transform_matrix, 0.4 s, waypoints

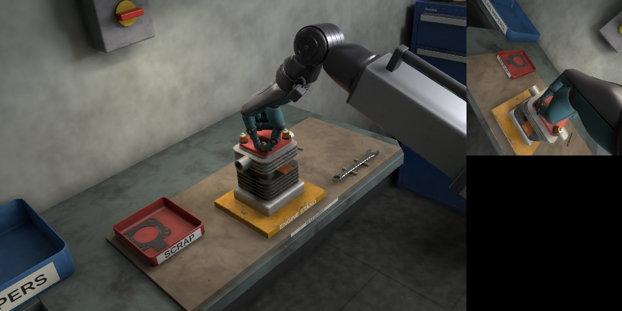R 714 243 194, -1 -1 -100, 80 60 -1, 0, tips 16 36 122, 16 61 122, 7 33 79, -8 29 72, -17 30 63. Base. Camera 30 644 658, 77 -37 -52, -49 -86 -11
matrix: -0.602 0.799 -0.005 0.714 0.799 0.602 -0.005 0.243 -0.001 -0.007 -1.000 0.194; gripper: 0.000; thumb: 0.016 0.036 0.122; index: 0.016 0.061 0.122; middle: 0.007 0.033 0.079; ring: -0.008 0.029 0.072; little: -0.017 0.030 0.063
base: 0.000 0.000 0.000

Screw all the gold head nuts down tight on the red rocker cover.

matrix: -0.157 0.988 -0.001 0.715 0.988 0.157 0.000 0.244 0.000 -0.001 -1.000 0.195; thumb: 0.017 0.054 0.116; index: 0.018 0.048 0.119; middle: 0.007 0.031 0.073; ring: -0.008 0.028 0.066; little: -0.016 0.030 0.059
